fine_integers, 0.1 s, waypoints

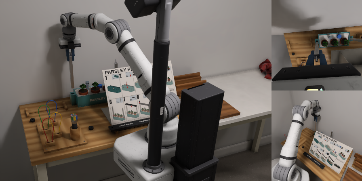R 732 148 292, 7 -1 -100, -18 -98 0, 15. Base. Camera -874 784 984, 74 -50 -46, -55 -84 3
73182,14847,29227,31229,-2812,1148,1527,0,0,0

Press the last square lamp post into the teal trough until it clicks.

73211,14886,27453,31239,-2773,1266,28,1,0,-5
